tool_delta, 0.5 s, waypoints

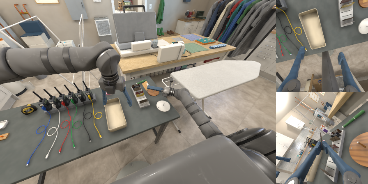R 89 511 543, -92 7 37, 29 77 57, 0. L -109 395 300, 0 100 0, 100 0 -6, 124. Camera 628, 0 72 69, 100 0 0

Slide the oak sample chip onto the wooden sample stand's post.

R502512492484532532500 L500500500
